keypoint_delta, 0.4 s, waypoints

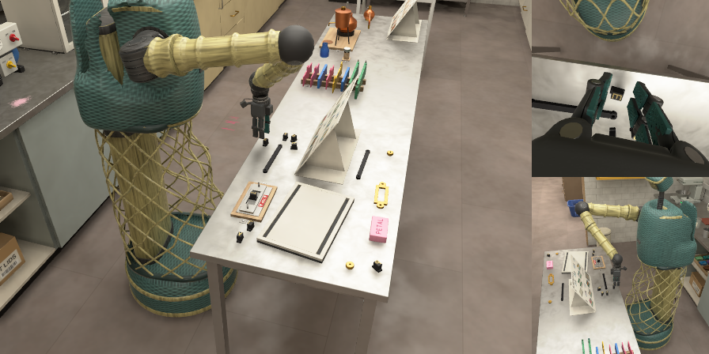R -28 1087 1782, 1 100 0, 43 -1 90, 38. Base. Camera 1149, 0 60 80, 100 1 0

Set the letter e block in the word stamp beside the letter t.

R500532498502499501503499500 B500500500
